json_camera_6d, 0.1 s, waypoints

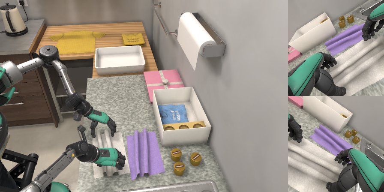R -146 286 978, -4 65 76, 97 -17 20, 67, tips 15 6 124, 21 88 125, 4 88 125, -13 89 121, -27 87 110. L -197 186 1100, 2 87 50, -99 9 -12, 72, tips 15 -3 125, 21 -90 126, 4 -90 125, -12 -91 122, -28 -92 108. Base. Camera 890, 0 -77 -64
{"right": {"position": [-0.146, 0.286, 0.978], "rotation": [-0.255, -0.741, 0.621, 0.966, -0.167, 0.197], "gripper": 0.067, "thumb": [0.015, 0.006, 0.124], "index": [0.021, 0.088, 0.125], "middle": [0.004, 0.088, 0.125], "ring": [-0.013, 0.089, 0.121], "little": [-0.027, 0.087, 0.110]}, "left": {"position": [-0.197, 0.186, 1.100], "rotation": [0.148, 0.492, -0.858, -0.989, 0.089, -0.120], "gripper": 0.072, "thumb": [0.015, -0.003, 0.125], "index": [0.021, -0.090, 0.126], "middle": [0.004, -0.090, 0.125], "ring": [-0.012, -0.091, 0.122], "little": [-0.028, -0.092, 0.108]}, "base": [0.000, 0.000, 0.000]}

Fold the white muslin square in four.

{"right": {"position": [-0.146, 0.285, 0.978], "rotation": [-0.255, -0.741, 0.621, 0.966, -0.168, 0.197], "gripper": 0.068, "thumb": [0.015, 0.005, 0.124], "index": [0.021, 0.088, 0.125], "middle": [0.004, 0.088, 0.125], "ring": [-0.013, 0.088, 0.121], "little": [-0.028, 0.091, 0.109]}, "left": {"position": [-0.198, 0.185, 1.100], "rotation": [0.148, 0.492, -0.858, -0.989, 0.089, -0.120], "gripper": 0.072, "thumb": [0.015, -0.003, 0.125], "index": [0.021, -0.090, 0.125], "middle": [0.004, -0.090, 0.126], "ring": [-0.012, -0.091, 0.122], "little": [-0.028, -0.092, 0.108]}, "base": [0.000, 0.000, 0.000]}
